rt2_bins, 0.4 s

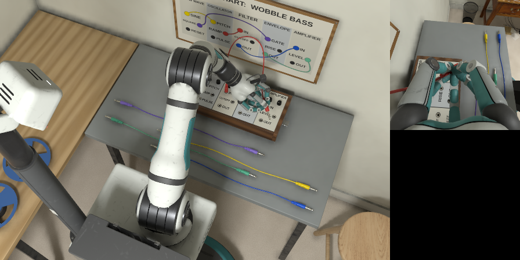R 611 -98 974, 3 -72 -70, -65 52 -56, 5, tips 0 -17 145, 6 -6 139, 5 6 140, -6 4 139, -17 -2 144. Base. Camera -238 -257 2347, 43 22 -88, 41 -91 -3

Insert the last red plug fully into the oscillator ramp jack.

0 137 185 133 145 52 108 255 128 127 129 131 127 130 130 131 131 126 131 130 125 127 130 128 128 128
